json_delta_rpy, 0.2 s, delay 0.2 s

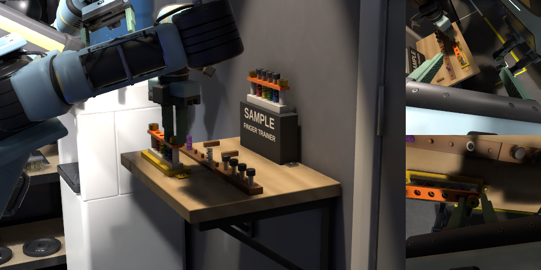R 400 -91 81, -1 0 -100, 39 -92 0, 28. L 341 198 259, -16 -77 -61, -80 47 -38, 110. Camera -46 -1386 443, 35 90 -25, 93 -37 -2

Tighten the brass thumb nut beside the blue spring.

{"right": {"position": {"x": 0.0, "y": -0.1, "z": 0.0}, "rotation": {"roll": 0.0, "pitch": 0.0, "yaw": 24.0}}, "left": {"position": {"x": 0.0, "y": -0.1, "z": 0.0}}}
